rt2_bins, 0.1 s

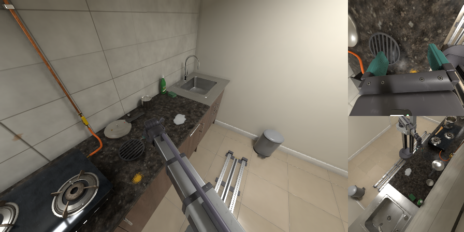R 344 605 1060, 19 29 -94, 31 -92 -22, 94. Base. Camera 25 219 1652, 63 44 -64, 57 -82 0

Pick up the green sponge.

0 146 132 130 132 116 133 0 128 128 128
